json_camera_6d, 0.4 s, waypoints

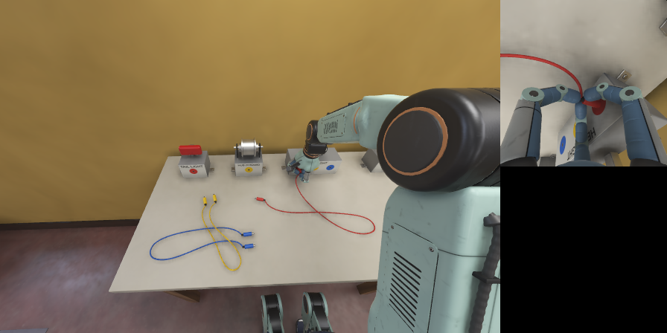R 215 32 720, -1 54 84, -4 -84 54, 9, tips 0 -13 131, 12 2 132, -12 2 132. Base. Head -2 46. Camera 582, 0 -69 -72
{"arm": {"position": [0.215, 0.032, 0.720], "rotation": [-0.999, 0.032, -0.030, -0.044, -0.841, 0.539], "gripper": 0.009, "thumb": [0.000, -0.013, 0.131], "index": [0.012, 0.002, 0.132], "middle": [-0.012, 0.002, 0.132]}, "base": [0.000, 0.000, 0.000], "head": [-0.041, 0.811]}

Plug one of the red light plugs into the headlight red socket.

{"arm": {"position": [0.215, 0.034, 0.716], "rotation": [-0.999, 0.032, -0.030, -0.044, -0.841, 0.539], "gripper": 0.000, "thumb": [0.000, -0.007, 0.128], "index": [0.002, 0.002, 0.126], "middle": [-0.003, 0.001, 0.127]}, "base": [0.000, 0.000, 0.000], "head": [-0.041, 0.809]}
